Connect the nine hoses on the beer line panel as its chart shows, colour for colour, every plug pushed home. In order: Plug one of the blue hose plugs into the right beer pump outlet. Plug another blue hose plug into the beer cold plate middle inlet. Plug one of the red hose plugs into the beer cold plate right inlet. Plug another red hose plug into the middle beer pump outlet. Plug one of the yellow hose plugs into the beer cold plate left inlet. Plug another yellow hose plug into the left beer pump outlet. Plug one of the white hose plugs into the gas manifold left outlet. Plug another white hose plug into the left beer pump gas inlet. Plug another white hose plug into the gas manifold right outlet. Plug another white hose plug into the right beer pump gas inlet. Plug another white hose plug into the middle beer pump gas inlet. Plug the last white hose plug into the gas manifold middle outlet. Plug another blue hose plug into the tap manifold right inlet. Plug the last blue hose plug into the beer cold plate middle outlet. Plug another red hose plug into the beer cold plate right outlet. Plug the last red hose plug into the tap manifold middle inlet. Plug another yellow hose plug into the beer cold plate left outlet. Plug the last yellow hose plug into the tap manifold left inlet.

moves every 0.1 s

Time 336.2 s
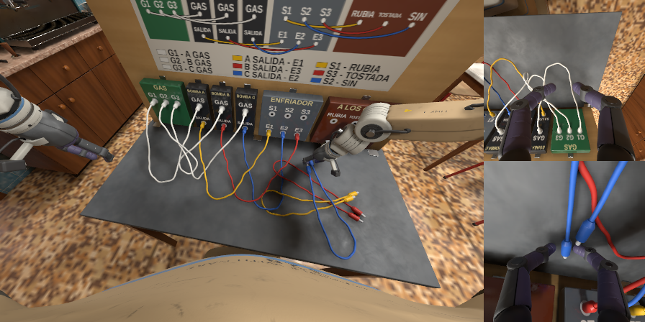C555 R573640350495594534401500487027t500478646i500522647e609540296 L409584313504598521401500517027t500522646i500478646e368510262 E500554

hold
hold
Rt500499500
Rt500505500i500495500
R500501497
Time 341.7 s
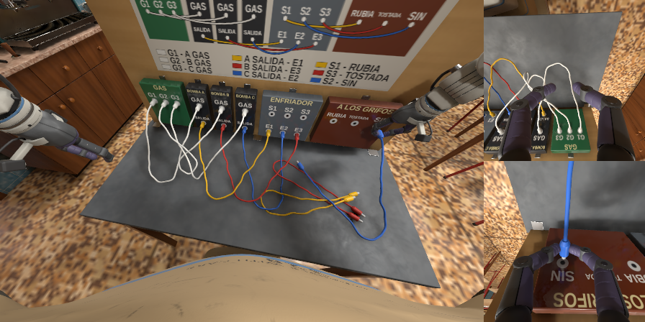C555 R619601352505594533401500515011t500487645i500514646e626522277 L409583313504598521401500517027t500522646i500478646e368510262 E500554

R502495508498500500500
R502497509 L500499499
R501500506
R501501503
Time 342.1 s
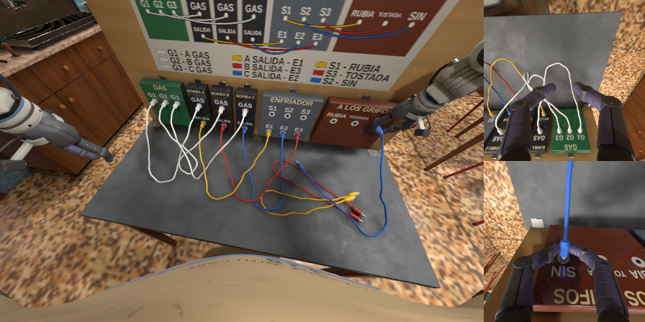C555 R620600356505595531401500515011t500487645i500514646e623522281 L409584313504598521401500517027t500522646i500478646e368510262 E500554

R500499502
R500498501
hold
R500498500
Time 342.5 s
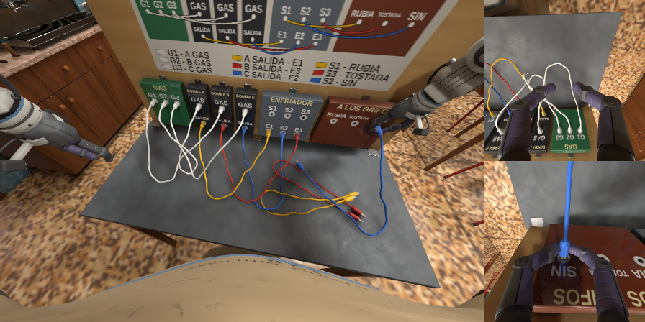C555 R621601357505595531401500515011t500487645i500514646e622522282 L409583313504598521401500517027t500522646i500478646e368510262 E500554

hold
Rt500514494i500478490
Rt500517492i500474487
R499499500t500522489i500468482
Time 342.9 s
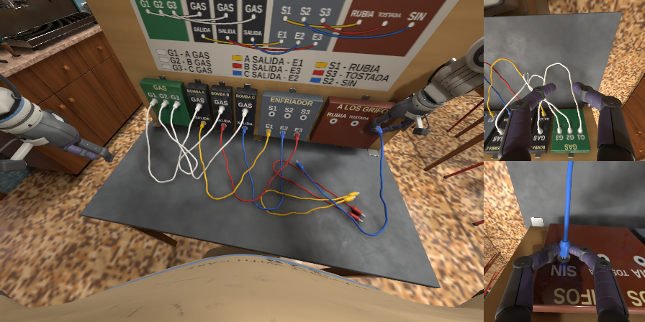C555 R621601357505595531401500515010t500487645i500514646e622522282 L409584313504598521401500517027t500522646i500478646e368510262 E500554

R500499501t500524487i500465478
R500498503t500527485i500462475
R500498505t500528484i500460473
R501498506
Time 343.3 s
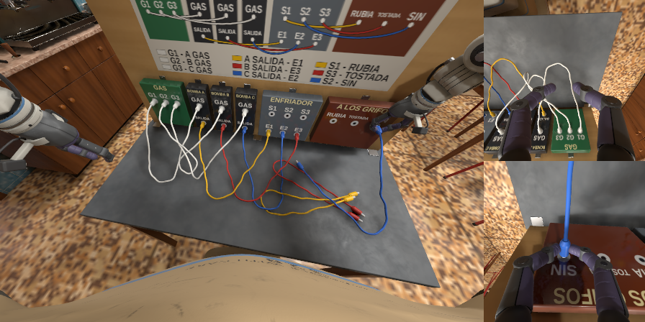C555 R621600358505595531401500515009t500487645i500513646e621522284 L409583313504598521401500517027t500522646i500478646e368510262 E500554

R501498507
R500498507
R501498508
R501498510
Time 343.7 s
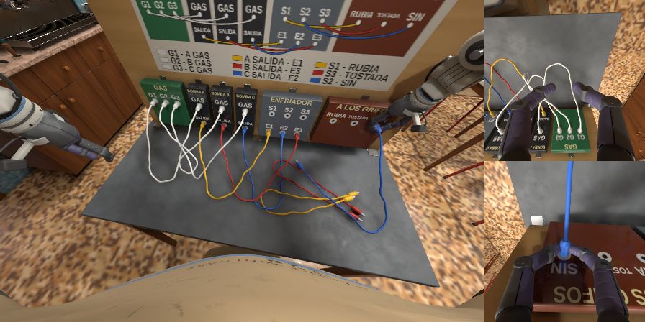C555 R621601360505595530401500515009t500488645i500514646e620522286 L409584314504598521401500517027t500522646i500478646e368510263 E500554

R501498511
R501499510
R500498507
R500498505
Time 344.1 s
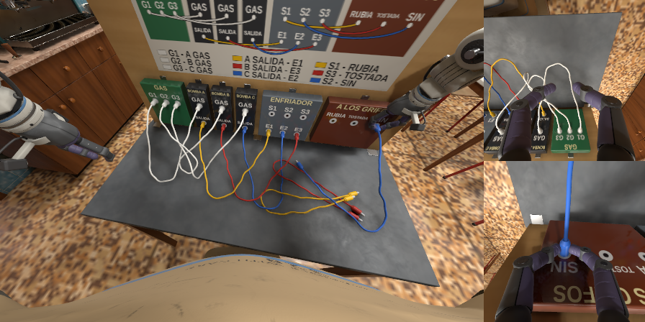C555 R621601361505595529401500516009t500488645i500513646e618523288 L409584314504598521401500517027t500522646i500478646e369510264 E500554

hold
hold
hold
R500498502t500521489i500468482
R499498499t500508497i500488496
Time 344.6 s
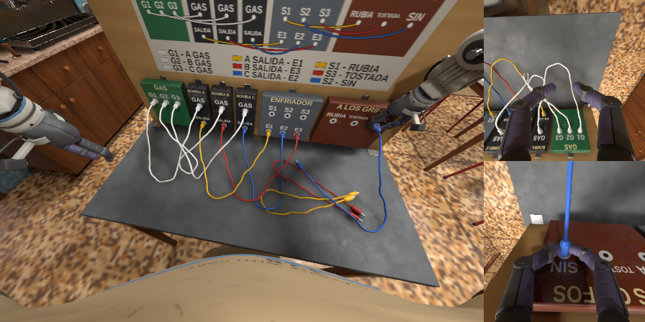C555 R621601361505595530401500516009t500488645i500513646e619523287 L409584314504598521401500517027t500522646i500478646e368510263 E500554

Rt500499500i500501500
R499497499t500497500i500503500
R498491494t500496500i500505500
R497484488t500494500i500506500
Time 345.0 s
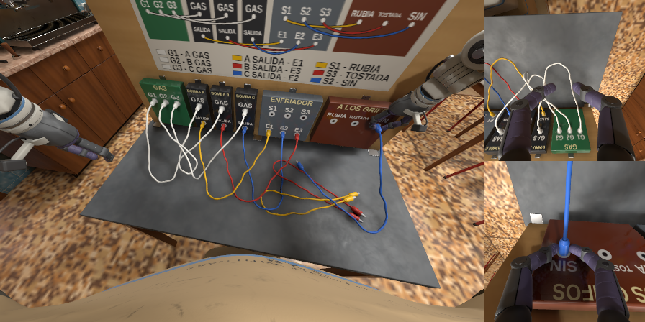C555 R621600360505595531401500516015t500484645i500516646e621522284 L409584313504598521401500517027t500522646i500478646e368510262 E500554

R498480483t500494500
R498480484
R498486489
R498493495
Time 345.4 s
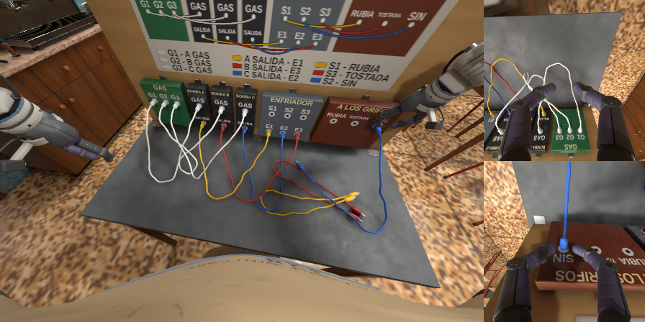C555 R620592354505595531401500515027t500478645i500521646e624519279 L409583313504598521401500517027t500522646i500478646e368510262 E500554

Rt500500501
hold
hold
hold
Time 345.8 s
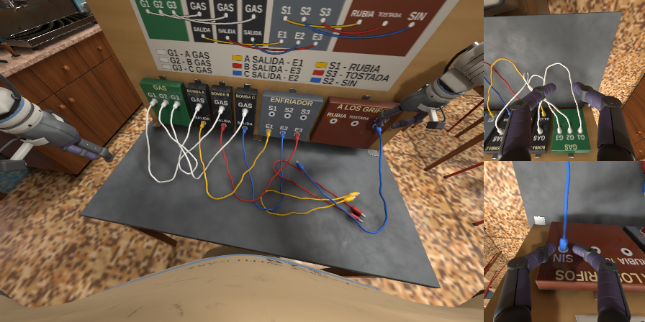C555 R620592353505595531401500515027t500478646i500521646e624518279 L409584313504598521401500517027t500522646i500478646e368510262 E500554

R490499496501498500500
R479501494502494500500
R466502492503490500500e502499497
R456503490503487500500e501498498
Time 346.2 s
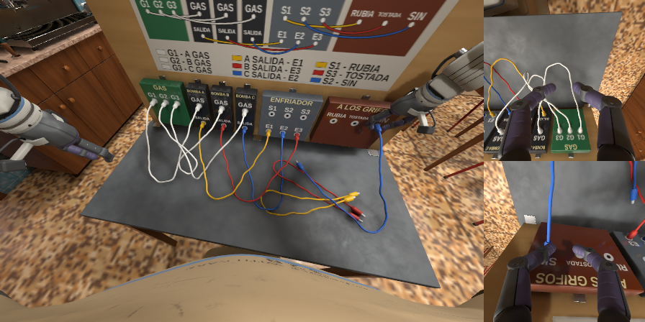C555 R609593351502594534400500505027t500478646i500521646e625518277 L409583313504598521401500517027t500522646i500478646e368510262 E500554

R449504488503485500500
R448505487504485501500
R447506488504485501500
R449507488504485501500
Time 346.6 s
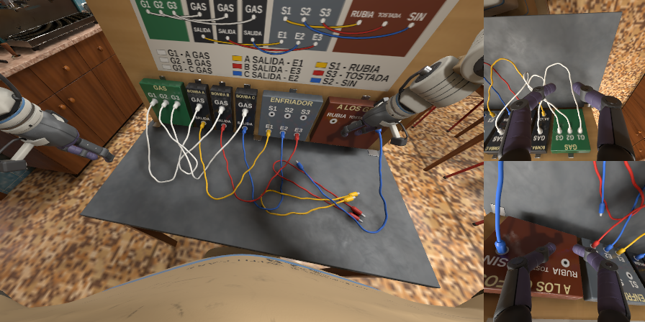C555 R587596347494592539401501483027t500478646i500521646e625519279 L409584313504598521401500517027t500522646i500478646e368510262 E500554

R449510488503485502500e490501512
R451513489503486502500
R456522490503487502500
R462532492503489502500
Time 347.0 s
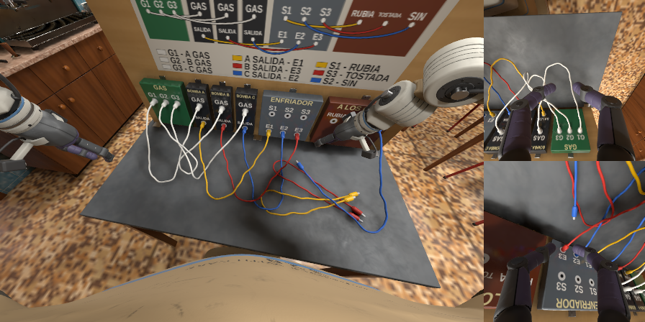C555 R569602343486590541406500466027t500478646i500521646e620521284 L409583313504598521401500517027t500522646i500478646e368510262 E500554

R476542496502492502500
R489548499
R498545500501498500500e494527510
R501537500501499500500e495521508
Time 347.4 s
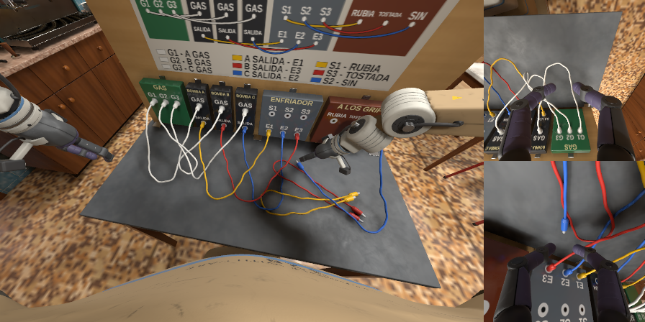C555 R561623343482589541409500459027t500478646i500521646e617532290 L409583313504598521401500517027t500522646i500478646e368510262 E500554

R501524500
R501513500
R501505500
R502502499
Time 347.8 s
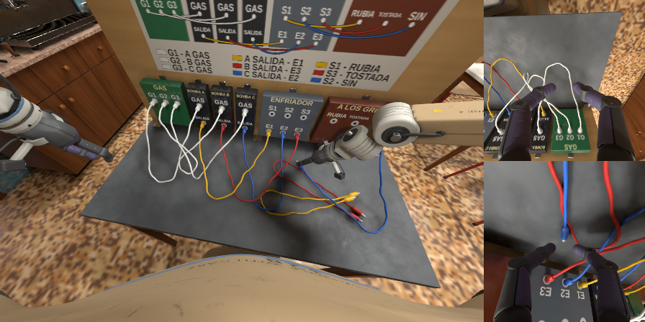C555 R561628343481589541409500459027t500478646i500521646e616536291 L409583313504598521401500517027t500522646i500478646e368510262 E500554

hold
R501499499
hold
hold
R497503502500501500500
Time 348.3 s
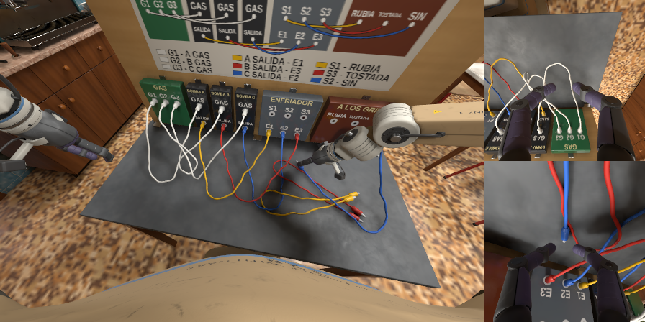C555 R562629343481589541409500459027t500478646i500521646e616537291 L409584313504598521401500517027t500522646i500478646e368510262 E500554

R495507504500502500500
R495512504500502500500
R496514503
R501513502501501500500
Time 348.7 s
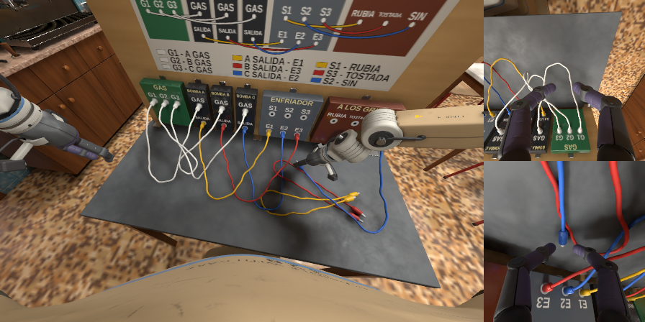C555 R560635345482589541408500461027t500478646i500521646e613540294 L409584313504598521401500517027t500522646i500478646e368510262 E500554

R507511502
R511509503
R512507504
R509505502
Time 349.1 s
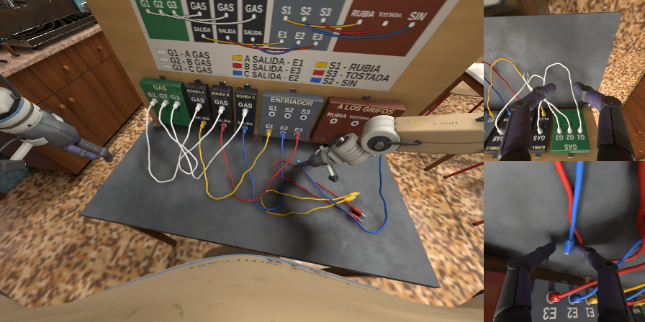C555 R564639347482589542408500462027t500478646i500522646e614543293 L409583313504598521401500517027t500522646i500478646e368510262 E500554

R504504500
R501502499
hold
hold
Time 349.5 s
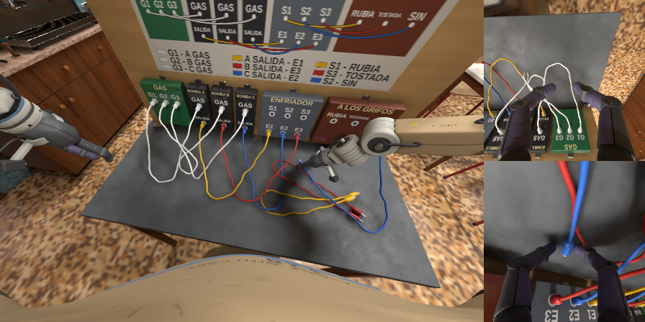C555 R564640347483589542408500462027t500478646i500522646e614544293 L409584313504598521401500517027t500522646i500478646e368510262 E500554

R500501498t500505500i500496501
R500501496
R499502496t500506500i500495500
R499502497t500506500i500494500
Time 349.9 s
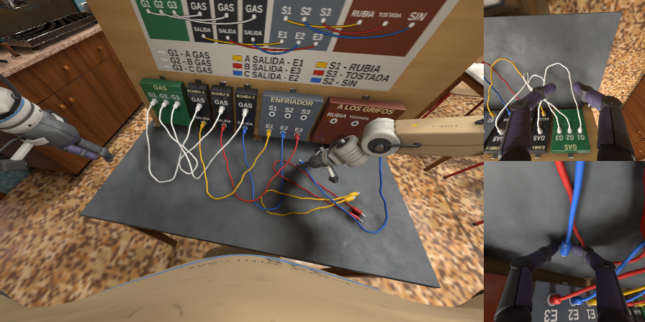C555 R564640347482589543408500462019t500483646i500518647e614544292 L409584313504598521401500517027t500522646i500478646e368510262 E500554

R498502497t500505500
Rt500506500i500495500
R499503497t500506498i500492497
R499503497t500517491i500476488
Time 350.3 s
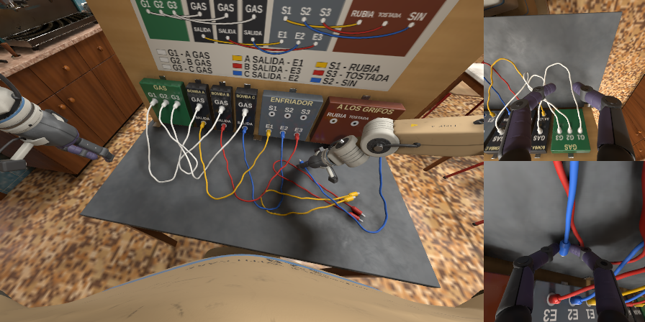C555 R564640347483589543408501462013t500485647i500514647e614544293 L409584313504598521401500517027t500522646i500478646e368510262 E500554

Rt500527485i500463477
Rt500530483i500460473
Rt500528484
hold
R500500497
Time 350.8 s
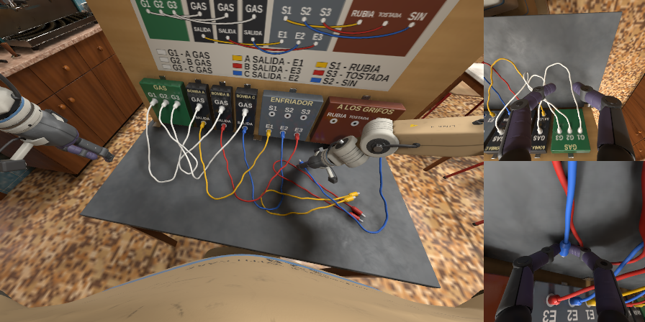C555 R563640347483589543408500462010t500487645i500513646e614544293 L409584313504598521401500517027t500522646i500478646e368510262 E500554

R500493497
R500484497
R500471496500501500500t500525486i500463477e503480499
R501462492499502500500t500520490i500470484
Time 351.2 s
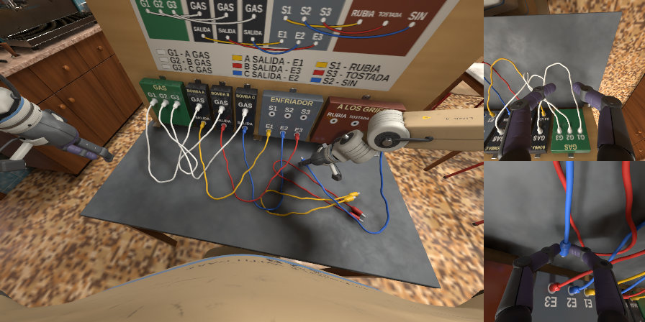C555 R563632345483589542407500462010t500487645i500514646e615540292 L409583313504598521401500517027t500522646i500478646e368510262 E500554

R501455488499503500500t500514494i500478490
R502451485500504500500t500517492i500474487
R503449483500505500500t500520490i500470483
R503450482500505500500t500523488i500466480e503468490
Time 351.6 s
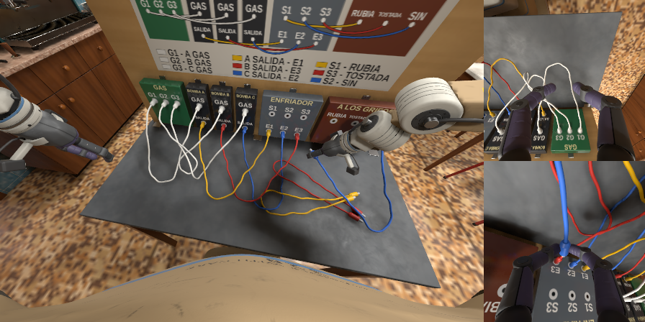C555 R564611339485589544405500468010t500487645i500514646e619528287 L409583313504598521401500517027t500522646i500478646e368510262 E500554

R502451482499505500500t500526486i500463477
R502451481499505500500t500528484i500460474
R503450481499505499500
R503449481499505499500i500460473
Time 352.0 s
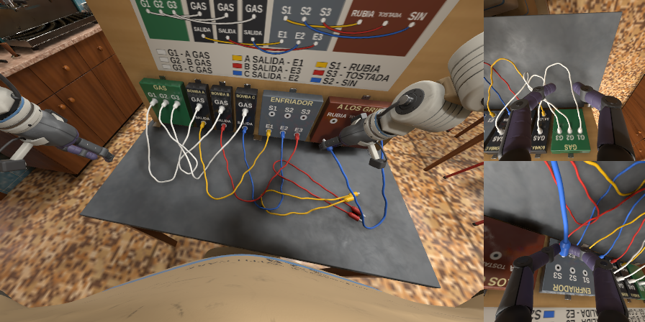C555 R565591331488589544403500475010t500487645i500513646e621515281 L409583313504598521401500517027t500522646i500478646e368510262 E500554

R502450481499505500500e498469483
R502451482499505500500e497468481
R499450485500506500500e491463480
R492451491500507500500e483462485
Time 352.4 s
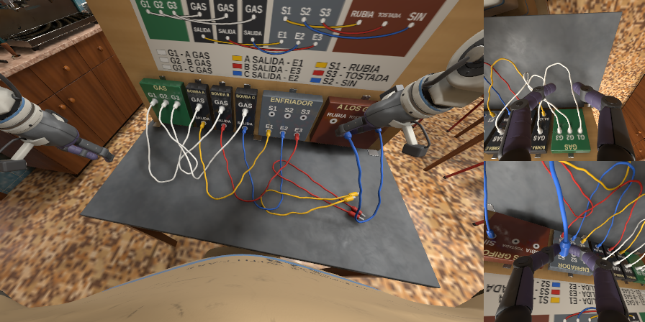C555 R565571325491589546402499483009t500487645i500513646e620502273 L409584313504598521401500517027t500522646i500478646e368510262 E500554

R481457504499507499500e469461495
R472468518499507499500e458468509
R466484530499507500500t500525486i500463477e455480522
R466498534500506501500t500521489i500468482e456493528
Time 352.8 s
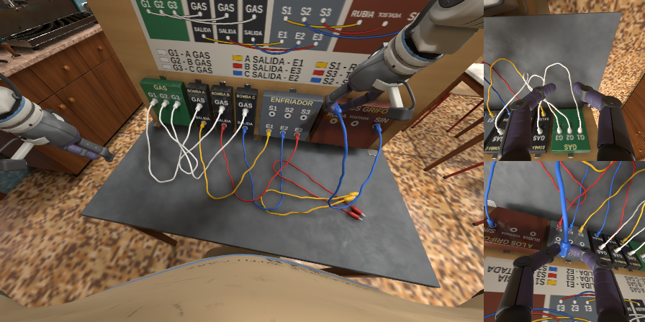C555 R554560334496589545400500493010t500487645i500513646e605489275 L409584314504598521401500517027t500522646i500478646e369510262 E500554

R469513534501505500500t500524488i500465479e459503531
R475525531501505500500t500526485i500461475e463512532
R481535527501506501500t500528484i500460473e470519531
R488541523501505501500e479526530
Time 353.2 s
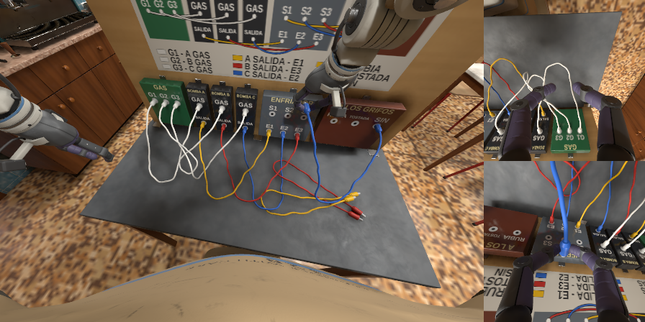C555 R544572347500590545400500501009t500487645i500513646e589492288 L409583313504598521401500517027t500522646i500478646e369510262 E500554

R492545520501505500500e483531528
R494546520502505500500e483532525
R496543522502504501500e483530521
R498540524501504501500e484530519
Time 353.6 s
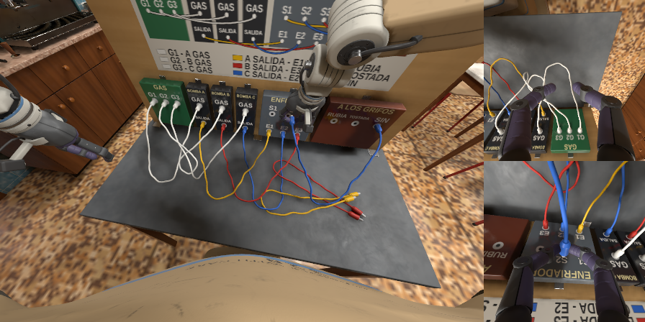C555 R541591357503589545400500508009t500487645i500513646e581505298 L409583313504598521401500517027t500522646i500478646e369510262 E500554

R501532523501503500500
R503523520501502500500
R504513514
R503507508
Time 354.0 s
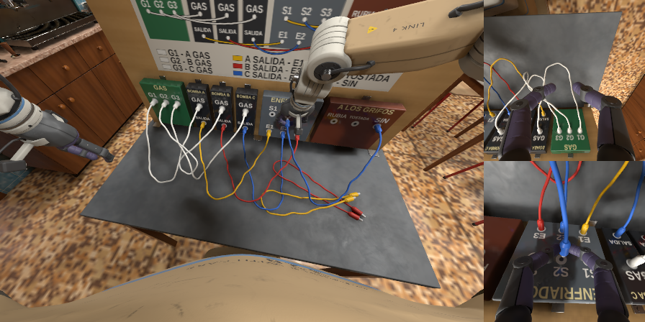C555 R541600365504589545401500510009t500487645i500513646e577513303 L409584313504598521401500517027t500522646i500478646e369510262 E500554

R502502504t500525486i500463476
Rt500520490i500470483
Rt500514494i500478490
R502499499t500512495i500480491
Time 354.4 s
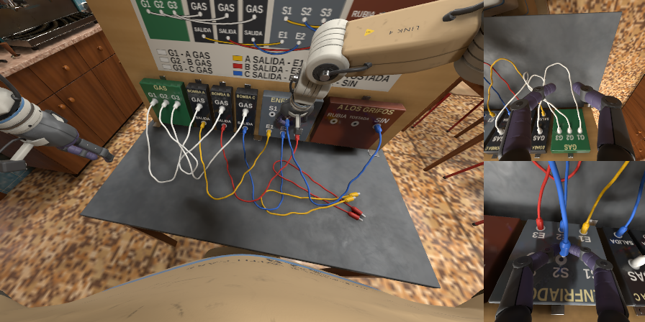C555 R541601366504589545401500510010t500487645i500514646e576514303 L409584313504598521401500517027t500522646i500478646e369510262 E500554

hold
hold
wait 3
R502499498
hold
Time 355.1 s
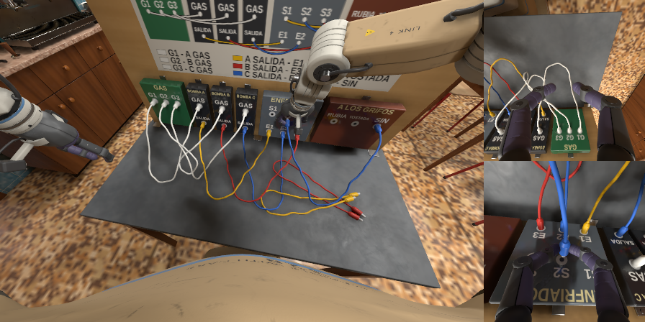C555 R541601366504589545401500510011t500486646i500514646e577515303 L409584313504598521401500517027t500522646i500478646e369510262 E500554

hold
hold
R503498504501501500500
R505497509501502500500
R504498509
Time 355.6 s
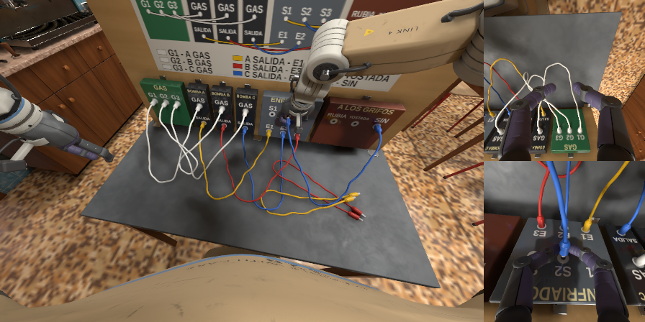C555 R542601368505589546401500512011t500486646i500514646e576515304 L409584313504598521401500517027t500522646i500478646e369510262 E500554

R502500505
R501500503
R501499502
R501499501
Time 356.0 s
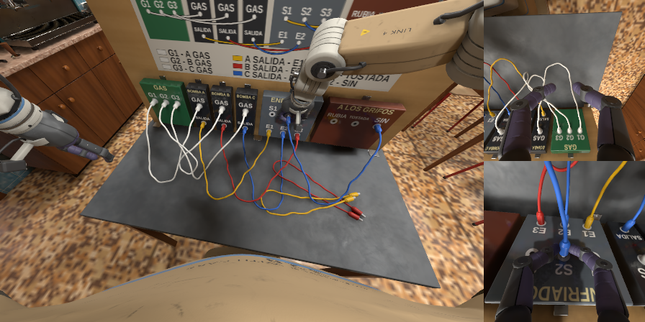C555 R543601370505589546401500512011t500486646i500514646e575516304 L409584313504598521401500517027t500522646i500478646e369510262 E500554

hold
R502499500
hold
hold
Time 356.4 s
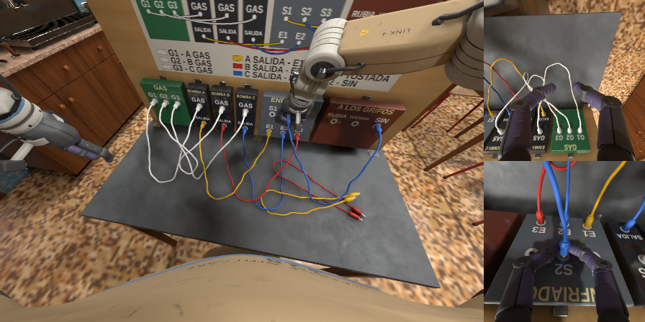C555 R543601371505589546401499512011t500486646i500514646e575516304 L409584313504598521401500517027t500522646i500478646e369510262 E500554

Rt500516492i500476488
Rt500521490i500470484
R502499501t500523487i500467480
R502498503t500526486i500463477
R502498505t500528484i500460473
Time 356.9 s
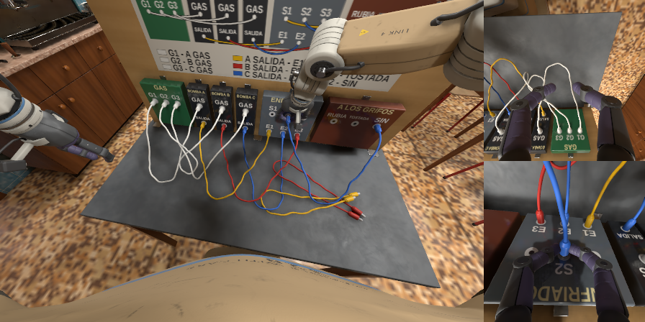C555 R543601372505589546401500512010t500487645i500513646e575517304 L409584313504598521401500517027t500522646i500478646e369510262 E500554

R503498506
R503498507
R503498507
R503498508
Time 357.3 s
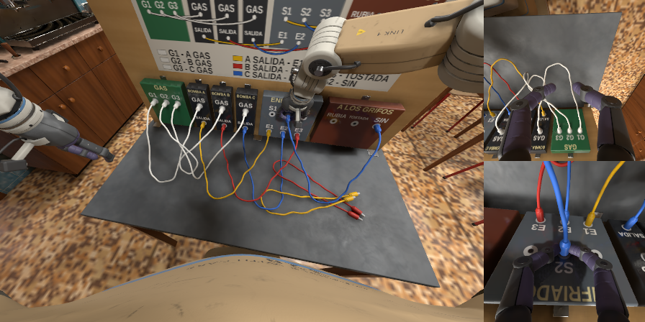C555 R543601373505589545401500512009t500487645i500513646e574517305 L409584314504598521401500517027t500522646i500478646e369510263 E500554

R503498509
R504498511
R504498511
R503497506
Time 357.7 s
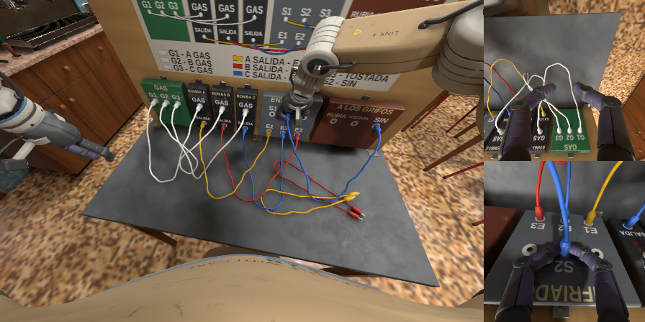C555 R543601375505589545401500512009t500488645i500513646e573518306 L409584314504598521401500517027t500522646i500478646e369510263 E500554

R503498505
hold
hold
hold
R503498501t500515493i500478489
